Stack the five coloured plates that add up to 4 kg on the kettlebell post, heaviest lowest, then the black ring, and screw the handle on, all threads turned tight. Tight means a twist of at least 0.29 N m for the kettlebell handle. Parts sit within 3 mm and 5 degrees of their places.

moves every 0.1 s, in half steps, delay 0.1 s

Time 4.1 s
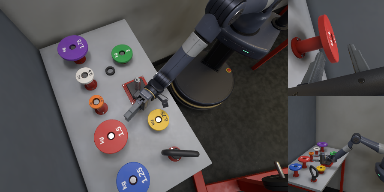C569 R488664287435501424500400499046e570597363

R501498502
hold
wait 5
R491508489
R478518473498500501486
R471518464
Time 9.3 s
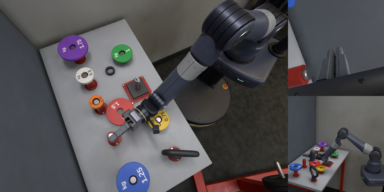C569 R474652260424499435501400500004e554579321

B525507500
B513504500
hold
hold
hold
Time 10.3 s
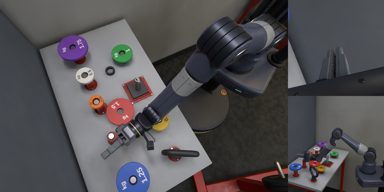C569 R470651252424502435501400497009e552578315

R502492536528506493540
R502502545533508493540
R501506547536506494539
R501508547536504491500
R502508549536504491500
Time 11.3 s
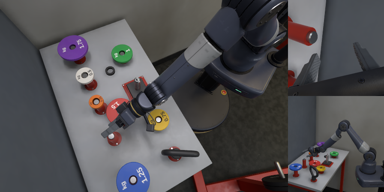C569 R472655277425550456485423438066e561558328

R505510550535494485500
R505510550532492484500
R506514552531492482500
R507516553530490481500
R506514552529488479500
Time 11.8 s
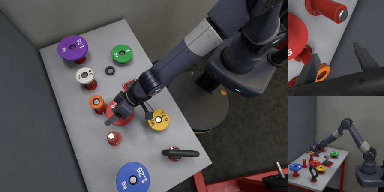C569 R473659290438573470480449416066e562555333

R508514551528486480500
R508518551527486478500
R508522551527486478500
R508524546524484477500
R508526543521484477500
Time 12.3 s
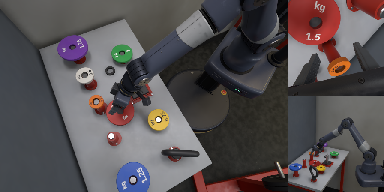C569 R475665303459589483486475404066e559556337

R510534538521482477500
R509538532521480477500
R508542518519480476500
R507542508516478475500
R507542505514478476500
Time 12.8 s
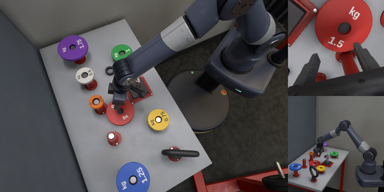C569 R477676310483598495501495400066e550565336

R506538503512478480500
R506532503509482483500
R505522502507488487500
R503510501503494494500
hold
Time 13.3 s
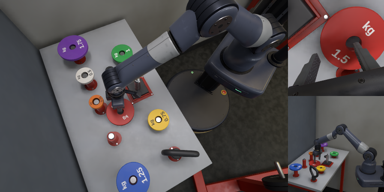C569 R478683311497600501515501401066e545574334

R503498501
hold
R501500502
R501514502
R502530503
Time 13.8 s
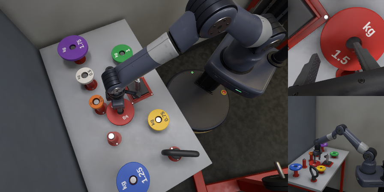C569 R478685311497600501515501401066e544575334

R502534503
R499528503
R501516502
hold
R501498502
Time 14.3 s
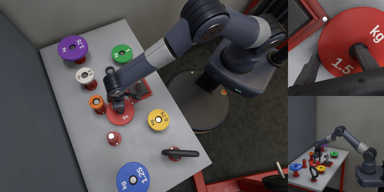C569 R478691311497600501515501401066e542579333

R500498500500500500477
hold
R503498501
hold
hold
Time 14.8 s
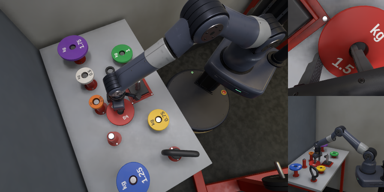C569 R478691311497600501515501401053e542579333

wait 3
R503484501
R503470501
R503456501
R504446500
R499442498496498500500
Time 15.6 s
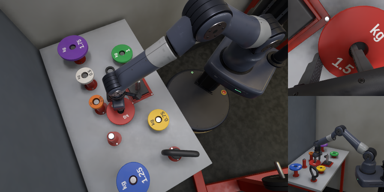C569 R478686312497600503515503401053e544575333

R500432496496496500500
R498430497496496500500
R500434496
R502444495497498499500
R500444488496496500500
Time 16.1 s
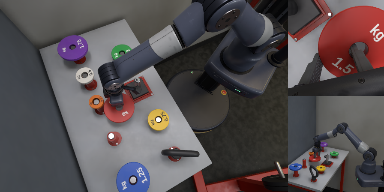C569 R478671311498600502518503402053e548569335

R500442488495496498500
R499442487496496497500
R498450480497496499500
R497460474
R496462472496498500500
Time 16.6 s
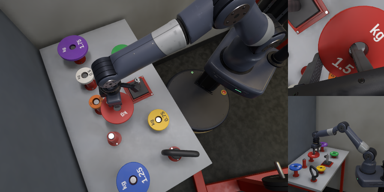C569 R477660306498600502522503402053e550566333

R494464469496496500500
R494478464
R493492458496496497500
R494498457496496497500
R493498456496496500500
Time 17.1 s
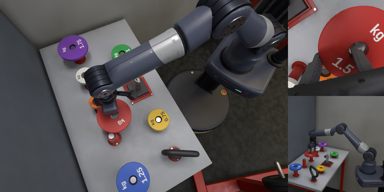C569 R475658295499600502525502403053e549572328

R494498460
R495502462496498497500
R495504462496496497500
R493504463496496500500
R495500471
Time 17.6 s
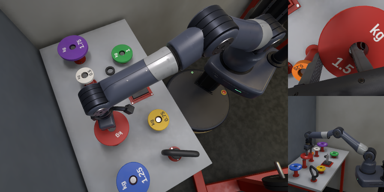C569 R472661285500600502528502404053e546581322

R499498478496498500500
R500498484
R498496485
R500494491495498498500
hold
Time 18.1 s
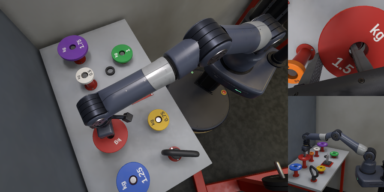C569 R471664280500600501530501405053e545586320

R503488501495500498500
hold
R502490499
R502496499495500498500
R500502500494500497500
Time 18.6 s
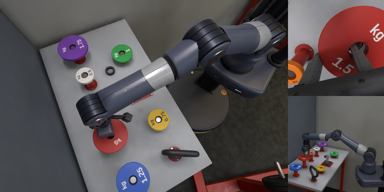C569 R471664280500600500530500405053e544587320

R500506500494500497500
R502514499497500499513
R503508501
R504506503
hold
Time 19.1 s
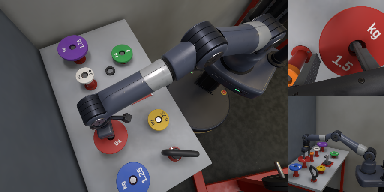C569 R471667280501600499530498405066e543589320

hold
hold
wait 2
R504500503
R504502503
hold
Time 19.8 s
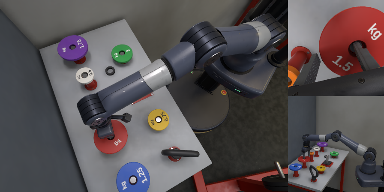C569 R471667280501600498530498405066e543589320

hold
R509490504500502500500
R513480507499504503500
R510480506495510512500
R511488508491516517500
R513492507487520521500
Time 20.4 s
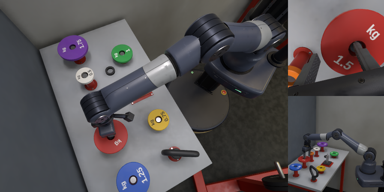C569 R473665281495600496524497403066e548578322

R513498507483524523500
R511498508483524523500
R511496508482524521500
R512496505479524521500
R510496506479524521500
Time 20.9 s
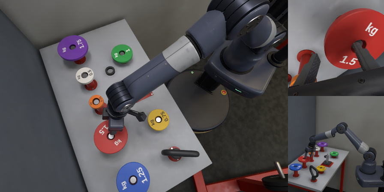C569 R476664282472595484504484401066e556563327

R511498508478524522500
R513498507477522520500
R513496507476520518500
R511496508474520519480
R511496508474520519500
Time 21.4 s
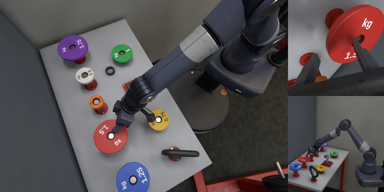C569 R479664284451582472488462408066e562556330

R511496508473520517500
R513496507470518517500
R511498508470516517500
R512498505468514516500
R513498507467512514500
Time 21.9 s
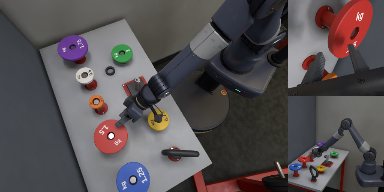C569 R482664285433564462482437425046e562555330

R513498507467508514500
R513498507463502512500
R514498504464498509500
R514500504464498509500
R513504502464496509500
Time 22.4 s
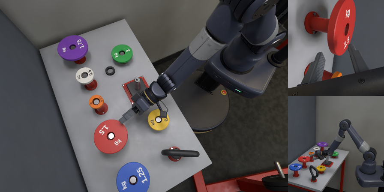C569 R485663286425541448487414451046e556561331

R512506500464492509500
R507508501464490509500
R504508500465490508500
R503510498466488510500
R502508495468488509500
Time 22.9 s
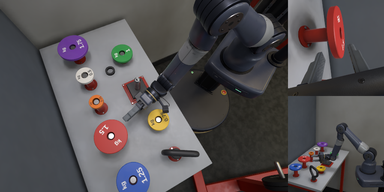C569 R488665286428515432496402482046e545575332

R498506497475490505500
R501502497484492504500
R502500499490494503500
R500500500
hold
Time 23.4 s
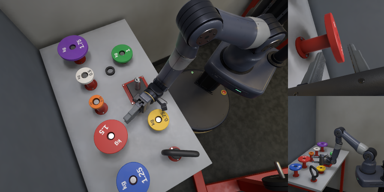C569 R487667285433500426501400500046e540583333

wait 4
R500496500
hold
hold
hold
R490502487
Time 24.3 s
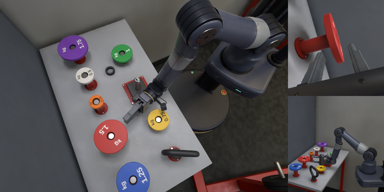C569 R487666285433500426501400500046e540583333

R480502472500500500486
R473502465
R472500467
R475500473
R481498479
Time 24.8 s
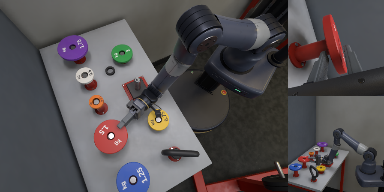C569 R480667277433500426501400500032e540585329

R490498487
hold
hold
R501498502500500500475
hold
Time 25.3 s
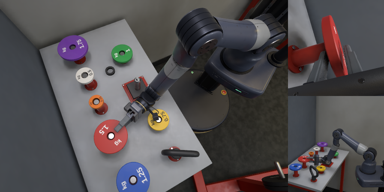C569 R479667275433500426500400500029e541586328

hold
hold
hold
hold
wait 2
R501490502
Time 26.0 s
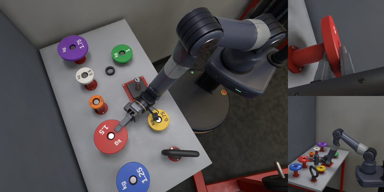C569 R479667275433500426500400500016e541586328

R501480502
R501468502
R501454502
R503452505
R506456510494502506500
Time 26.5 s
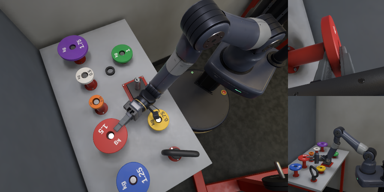C569 R479661275433503426498400498016e543579330

R512462525496504505500
R518466540497504506500
R524476551496506505500
R524478555494506506500
R527480561496506505500
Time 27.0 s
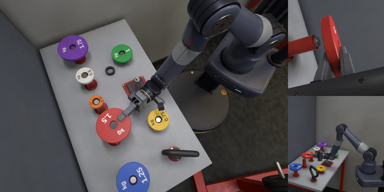C569 R484655286430502429499400498016e546572335

R529480568496508505500
R532480569496510505500
R534480573496510505500
R534480573496508505500
R532480574496508505500
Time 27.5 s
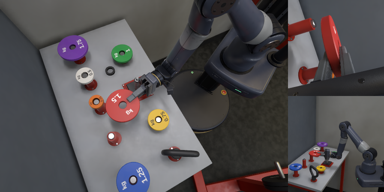C569 R493652306424502435499400498016e547566346

R532480574497510506500
R532480574497510506500
R534484573496508505500
R532488569496508505500
R529498564496508505500
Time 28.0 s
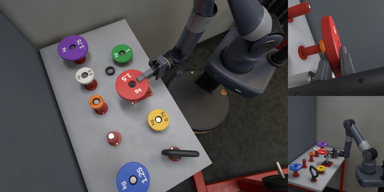C569 R501649326419502441499400499016e547564360

R525510557496508505500
R516522537497508504500
R507526517
R504516503
R503500501497500506500
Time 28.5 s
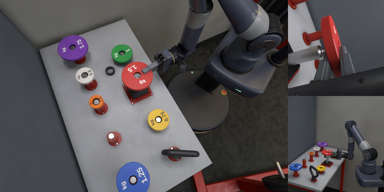C569 R505656334416502446498400499016e543570367

hold
hold
R502510499497500506500
R501528497
R501536497
